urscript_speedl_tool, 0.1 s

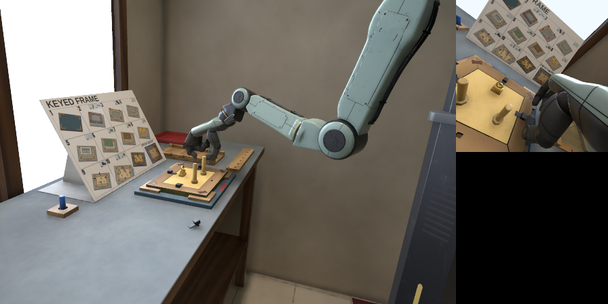R -74 328 1014, -6 100 1, -94 -6 34, 13, tips 22 34 129, 23 79 131, 8 52 89, -13 48 80. Base. Camera 374, 2 28 96, 100 -7 0

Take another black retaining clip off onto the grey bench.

speedl(in_tool([0.001, -0.001, 0.025, 0.00, 0.00, 0.00]), a=5)
rq_move(226)
set_thumb([0.000, 0.000, 0.000])
set_index([0.000, 0.000, 0.000])
set_middle([0.000, 0.000, 0.000])
set_ring([0.000, 0.000, 0.000])
set_base([0.000, 0.000, 0.00])
